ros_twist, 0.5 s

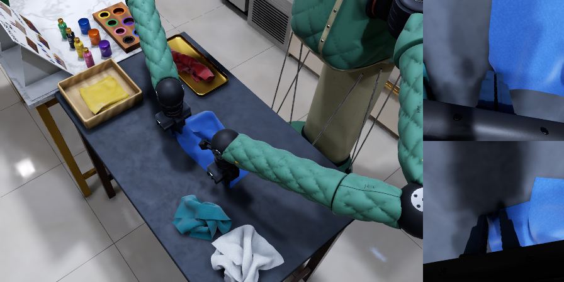R 673 -56 13, -3 0 -100, -99 -11 3, 19. L 631 202 20, -3 -1 -100, -99 -11 3, 2. Base. Camera 992 712 1104, -30 -50 -81, -86 51 0

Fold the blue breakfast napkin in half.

right_twist: {linear: {x: -0.012, y: -0.001, z: 0.000}, angular: {x: 0.00, y: 0.00, z: 0.00}}
right_gripper: {position: 0.004}
left_twist: {linear: {x: 0.000, y: 0.000, z: 0.000}, angular: {x: 0.00, y: 0.00, z: 0.00}}
left_gripper: {position: 0.000}
cmd_vel: {linear: {x: 0.000, y: 0.000}, angular: {z: 0.000}}
